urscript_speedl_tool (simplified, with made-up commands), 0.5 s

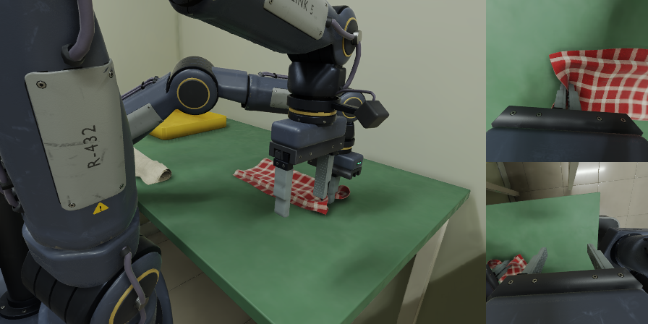R 96 208 398, 0 100 0, -76 0 -65, 80. L 213 327 632, -2 100 2, -67 -3 74, 3. Base. Camera 340, 1 36 93, 100 -3 0

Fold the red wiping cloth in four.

right: speedl(in_tool([0.000, 0.000, 0.000, 0.00, 0.00, 0.00]), a=5)
right: rq_move(70)
left: speedl(in_tool([0.000, 0.017, -0.027, 0.06, 0.01, 0.00]), a=5)
left: rq_move(253)
set_base([0.000, 0.000, 0.000])
